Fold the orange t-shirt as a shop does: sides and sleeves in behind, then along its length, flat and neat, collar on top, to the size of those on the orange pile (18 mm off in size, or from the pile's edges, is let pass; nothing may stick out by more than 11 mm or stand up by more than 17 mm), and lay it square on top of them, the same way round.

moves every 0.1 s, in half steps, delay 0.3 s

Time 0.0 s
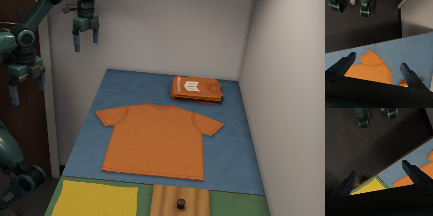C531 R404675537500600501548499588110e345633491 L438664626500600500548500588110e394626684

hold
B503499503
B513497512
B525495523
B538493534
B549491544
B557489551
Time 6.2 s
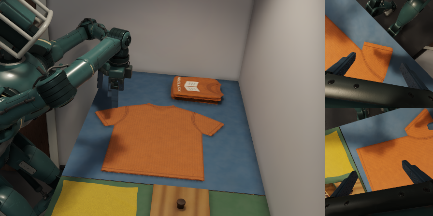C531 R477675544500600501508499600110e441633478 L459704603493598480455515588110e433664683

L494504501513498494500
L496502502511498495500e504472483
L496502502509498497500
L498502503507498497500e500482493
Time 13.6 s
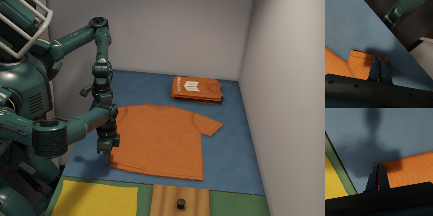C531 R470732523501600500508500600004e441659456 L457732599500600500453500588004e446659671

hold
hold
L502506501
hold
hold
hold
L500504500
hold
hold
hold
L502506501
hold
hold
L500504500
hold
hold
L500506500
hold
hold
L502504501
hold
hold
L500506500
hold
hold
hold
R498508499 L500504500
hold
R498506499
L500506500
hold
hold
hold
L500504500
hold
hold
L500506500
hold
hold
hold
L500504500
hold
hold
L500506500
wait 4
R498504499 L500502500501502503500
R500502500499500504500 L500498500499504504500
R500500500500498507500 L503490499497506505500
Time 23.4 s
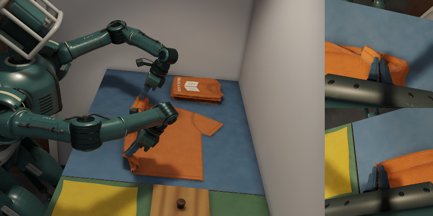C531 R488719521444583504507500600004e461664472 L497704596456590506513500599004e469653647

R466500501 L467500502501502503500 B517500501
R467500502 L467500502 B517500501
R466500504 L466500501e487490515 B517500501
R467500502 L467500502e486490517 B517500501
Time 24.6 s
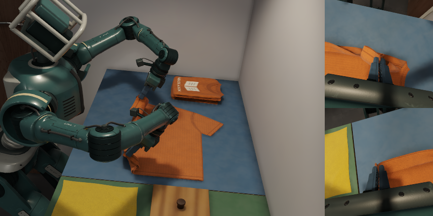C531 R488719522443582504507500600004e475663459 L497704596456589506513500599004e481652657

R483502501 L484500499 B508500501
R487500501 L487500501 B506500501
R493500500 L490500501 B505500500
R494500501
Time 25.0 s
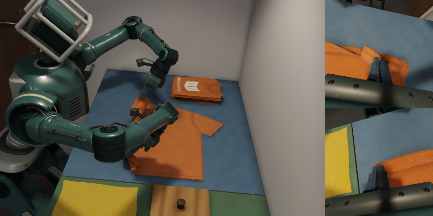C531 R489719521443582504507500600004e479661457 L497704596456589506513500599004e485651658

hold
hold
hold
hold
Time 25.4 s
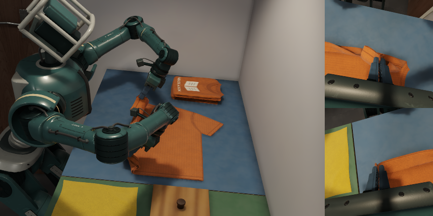C531 R489719522443582504507500600004e480661456 L497704596455589506513500599004e486651659

L503500499
R503500499501500503500 L507500500501504503496
R506500499501500506500 L513502499501506506497
R507502500500500507509 L521504497503508507500
R508502498501500510500 L526506498502512508509
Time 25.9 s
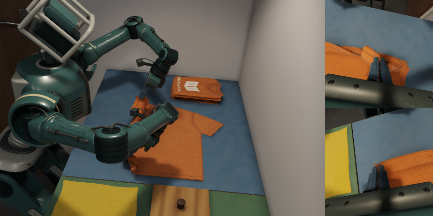C531 R489719522443582504507500600004e480661456 L497704596455589506513500599004e486651659

R511504498501500513490 L530508498503516509490
R511504498502502516500 L534512496504518512500
R511506498502500516500 L537514496503518514500
R513508499502500516500 L537518498503520514500e526504450
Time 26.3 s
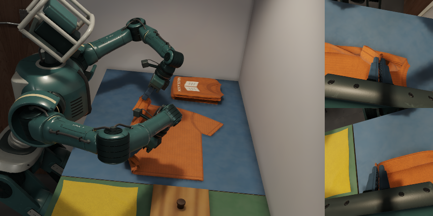C531 R490719521439579504507500600004e482663458 L501704596452587510519499598004e489652655

R513508499501500517500 L537522498506520513500e522496445
R514508497501500517500 L536524497505520511500e520492441
R513510499501500517500 L533528498503520509500e520502446
R513510499502500516500 L532530500503518507500e517508453
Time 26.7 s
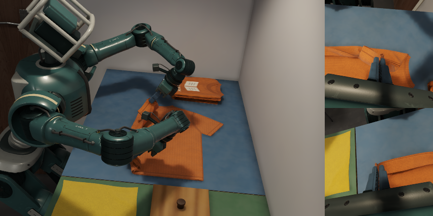C531 R492720521430572505507500600004e484666460 L508707595445581519532500595003e495655646

R510510499500500514500 L528534497506516506500
R510510499501500513500 L524534497504516505500
R510512499501500510500 L520536499504514505500
R507510500501500510500 L516530501502510504500
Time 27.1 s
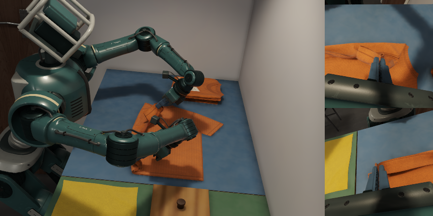C531 R495722521422562506507500600004e487671465 L516713595442576529545500589003e499655634

R504508501500500507500 L513524499502508504500
R503506499501500506500 L508518498501508503500
R503504499501500503500 L506512499
hold
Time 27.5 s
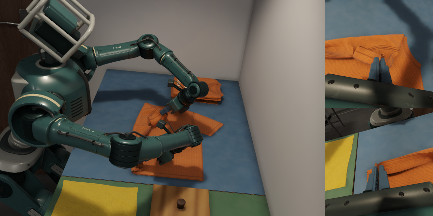C531 R497724521417555506508500600004e489675468 L520720594442573537554500584003e502660628

hold
L500500500
hold
hold
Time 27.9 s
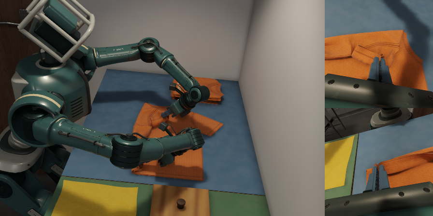C531 R498725521416553507508500600004e489676469 L521723594443572539556500583003e503663625

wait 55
R498500499499500502500 L499500502502500501500
R497498498499500502509 L498498503502500501509
R495498497501500503500 L494494506502500501500e498490503
R493496496501500503490 L493492507501498503490e496484502
R492496494499500504500 L490490508502496504500e496484502
R493496496499500504500 L489490509e498490506
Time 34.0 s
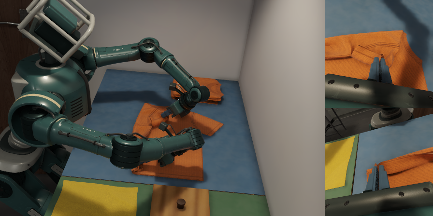C531 R497725521415553506508500600005e489676469 L521723594442572539556500583004e503663625

R493496496499502504500 L491490511502498504500e497488505
R493496496499502504500 L491492511502498504500
R495496497501500503500 L494494506
R497498498 L495496504502500501500
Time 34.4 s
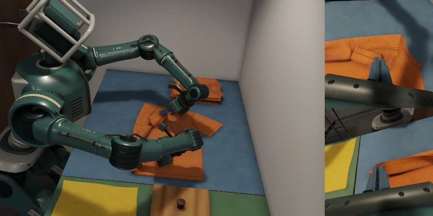C531 R496724520414550506507500600004e489676468 L519721596440570539555500584003e502660626

hold
R498500499
hold
hold
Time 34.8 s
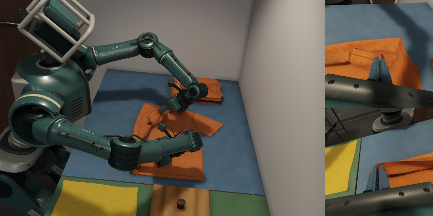C531 R495723519413549507508500600004e488676467 L518719598439568540554500584003e502658627

hold
R500500500500500500530 L500500500500500500531
hold
hold
hold
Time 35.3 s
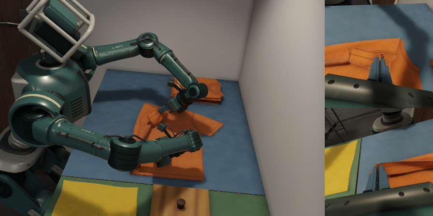C531 R495723519413549507508500600004e488676467 L518719598439568540554500584003e502658627

hold
hold
hold
hold
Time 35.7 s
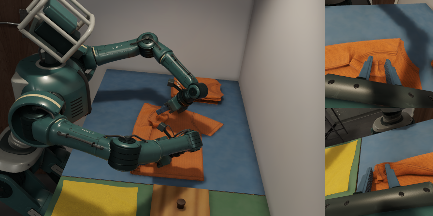C531 R495723519413549507508500600034e488676467 L518719598438568540554500584034e502658627

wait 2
R502500501
R504500501e503490507 L504500501
R508500498499500497500e503484507 L508500498498500496500
R517500497500500493500e501480506 L518502495497500493500
R526500493499500487500e503476509 L524500492494500491500
R536500493498500484500 L532500492492500490500
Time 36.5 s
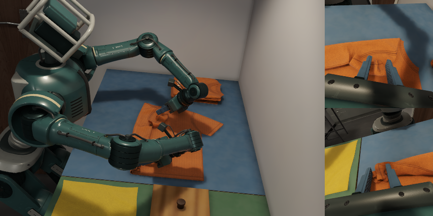C531 R495723519413549507508500600034e489675467 L518719598439568540554500584034e502658627

R541500493498500482500 L537500491490498486500
R545498494498500477500 L543500490490498483500
R549498492498500474500 L544500491489500481500
R553496492498500470500 L545496494486502478500e495486504
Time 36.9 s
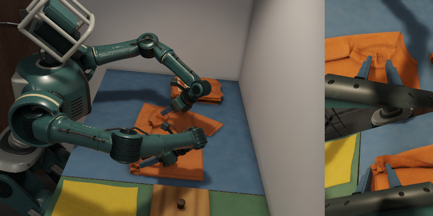C531 R501723518418557506508500600034e489671469 L524719596443574536554500584034e502658626

R553494492498500467500 L545492497483502474500e493480514
R552486494497500464500 L544484498482502473500e489478524
R552478494497500464500 L544478498481502471500e488476528
R551470496497500464500 L540470498481502471500
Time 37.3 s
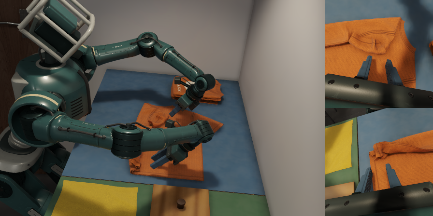C531 R512723516431572506508500600034e490668471 L533719594455585528554500584034e502657626

R548466496496500466500 L539464500482502473500
R544464496496500466500 L535460502483502474500
R539462495497500469500e487462494 L532460502485500476500
R534462496499500473500e488462497 L524460504486500478500
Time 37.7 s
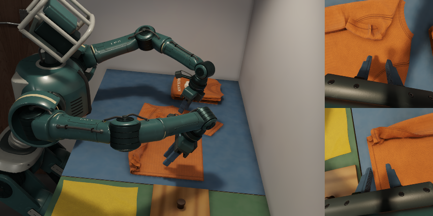C531 R523718515451587504508500600034e488662470 L542714594474595517555500583034e499652632

R528466497498500477500e488470497 L521462505486502481500
R523472498499500480500 L517468504488502485500
R518476498499500483500 L512474503492500487500
R513482499498500489500 L508482503494500491500
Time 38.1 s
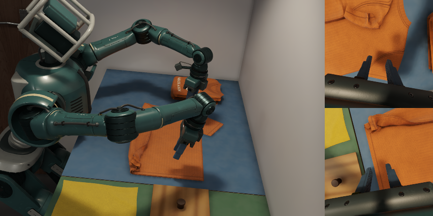C531 R531710514471596503508500600034e486654469 L548705595491599506556500583034e495648638

R507488500499500494500 L506488502
R504494501499500497500 L503496502499500497500
hold
L499500502500500500500
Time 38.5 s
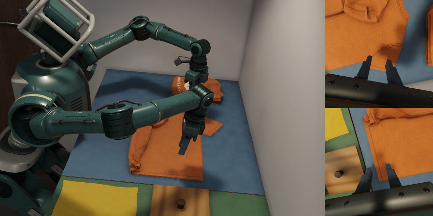C531 R534705514481598501508500600034e484650468 L551700595499600500556501583034e493646643

hold
hold
R497502501 L498500499500502500500
R494502501500502500500
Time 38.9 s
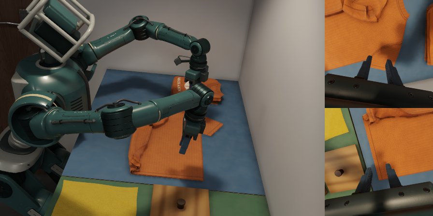C531 R535705514482598501508500600034e484650469 L551700596500600500556500583034e493646643

R493500503501504498500 L496500499500504500500
R491498503501508498500 L491500499500508500503
R488500504499510497500 L488500499500512500500
R484500506501512496500 L487500498500512500505
R481500507501516496500 L484500499500514500500
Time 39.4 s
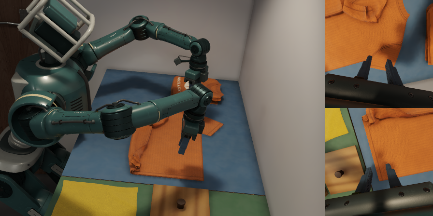C531 R534705514482598502510500600034e483650468 L551700596500600500558500582034e492646644

R478500507502518497500 L481500499500518500507e492492509
R477502509501520496500 L481502499500520500500
R474500509502522494500 L479502498500522500503
R472500510502524494500 L477504499500524500500
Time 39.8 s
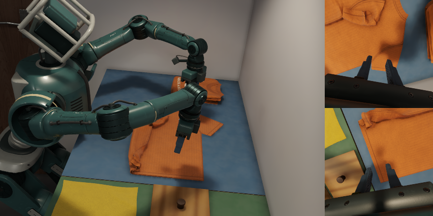C531 R531705515485599504519499598034e481649465 L548700595500600500565500576034e492646646

R470500509502524494500 L476504500500526500503
R469502510502526494500 L475504498500528500500
R469502510502530494500 L475504498500530500504
R468502512503532492500e476482482 L474506499500532500500
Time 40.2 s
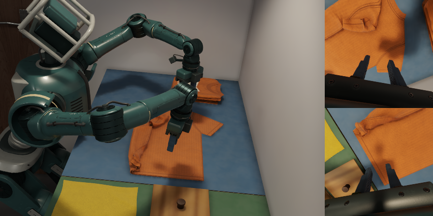C531 R524705518491599507536497593034e476647459 L543701595500600500578500563047e489645649

R468502512503532492500 L474508499500532500503
R466502511501532491500 L475508498500532500500
R467504509501532491500 L473510497502534501504
R469504510503534492500 L474512499502534501500e493502510
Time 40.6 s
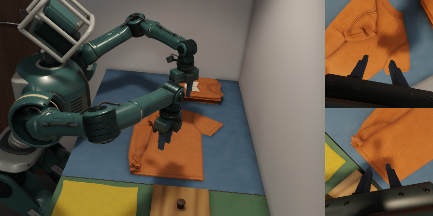C531 R519705520497600509553494585034e473645456 L538701595500600500589500546051e488646652

R469502510503534492500 L474512499500534500504e492500512
R469504510503534492500 L477510499500534500500
R470504509501534491500 L478510497500536500503
R473504508501534491500 L479514498500534500500
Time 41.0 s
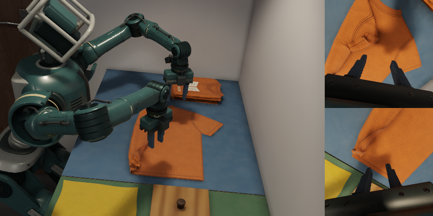C531 R511706522507599510573488567034e467641453 L532704595500600501598500520062e487647655

R473504508503534492500e485476504 L479514498500534500504
R473506508503534492500 L479512498500534500500
R476506508501532491500 L482512498500532500500
R478510507501528491500 L484514499499530502500
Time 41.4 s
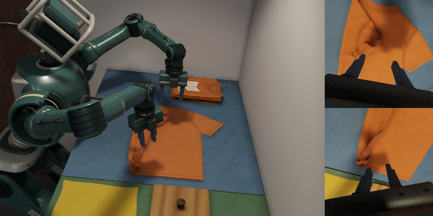C531 R505707524514599509585483550034e465638452 L528706594500600501600500498065e486648657

R479514505501526491500 L484516499499528502500
R482516505503526492500 L487520498500526500500
R482518505502524494500 L488520499501524498500
R485520504502522494500 L491522499500522500500e499504502
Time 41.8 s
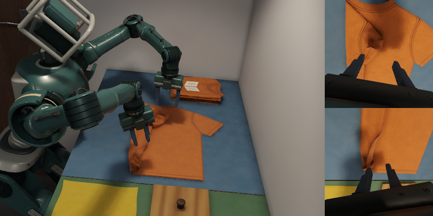C531 R500708525522597506593477529034e463634454 L524709594500600500597500474069e486650659

R486520503500520493500e504484522 L491522499500520500500
R489518502500518493500e504484522 L491520499500518500500
R489516502501518496500e507488522 L491518499500516500500
R492514502502516497500 L494518498500514500500
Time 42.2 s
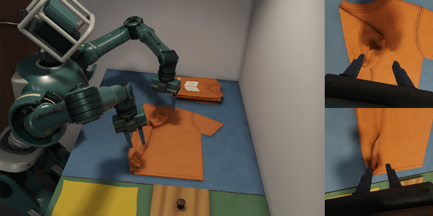C531 R496712526528596503595472512034e463631457 L521713594500600500590500457069e486652660

R493512503501512496500 L496514499500512500500
R494510501499510497500 L497512501500510500500
R494508501499508497500 L497510501500508500500
R497506501 L498506499500506500500
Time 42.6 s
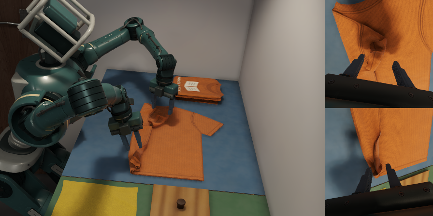C531 R494716527532595499595468499034e465629461 L519717593500600500584500446069e486653660

R497504501500502500500 L498502499
L500502500
hold
L500500500
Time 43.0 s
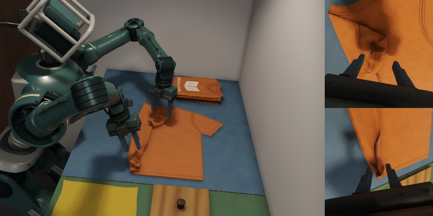C531 R493717527534594497594466494034e466628464 L519719593500600500581500441069e486655661

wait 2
R503502499 L500502500
R503506499 L500506500
R503510499 L498512499
R504512501 L498518499
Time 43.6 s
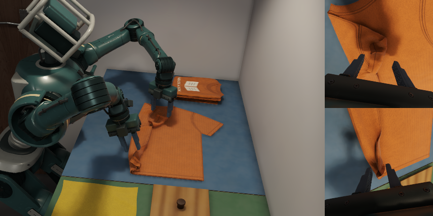C531 R493718527534594497594466493034e466628464 L519719593500600500581500441069e486655661

R507516500501500498500 L499522497500502500500
R507520500 L499524497
R507520500 L498524499
R508518498 L498524499
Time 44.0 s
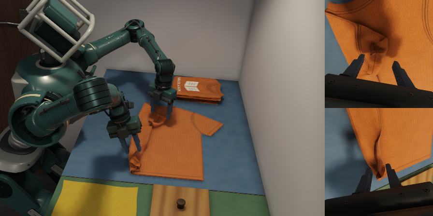C531 R494720527534594497594466493034e467629464 L519722593500600500581500441069e487656661

R508516498 L499522497
R506514499 L499520497
R504510501 L498514499
R503508499 L500508500500500500495
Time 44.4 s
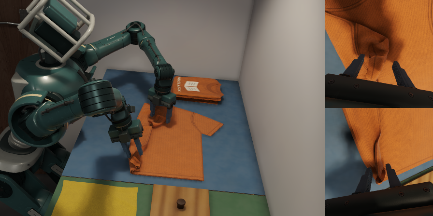C531 R495724527534594498594466493034e470631465 L518727593500600500580500440069e488658660

Re501496506 L501504498
L504502498500500500493
L505500496
L505500496500500500494
